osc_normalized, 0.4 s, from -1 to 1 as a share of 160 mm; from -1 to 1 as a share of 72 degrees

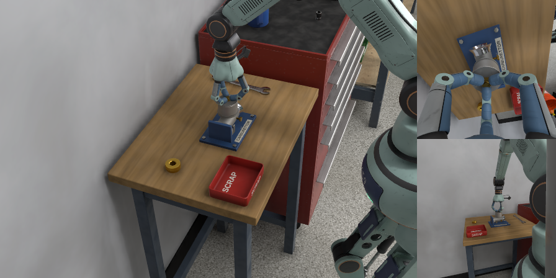R 440 -259 114, -1 0 -100, -27 96 1, 11, tips 0 -14 132, 11 7 133, -12 7 132. Base. Camera 537 982 1054, -2 -75 -66, -100 7 -5

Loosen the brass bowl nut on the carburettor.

[-0.003, 0.004, 0.002, 0.003, -0.006, 0.376, 0.82, 0.000, -0.109, 0.073, 0.154, 0.082, 0.135, -0.155, 0.088, 0.138, 0.000, 0.000, 0.000]
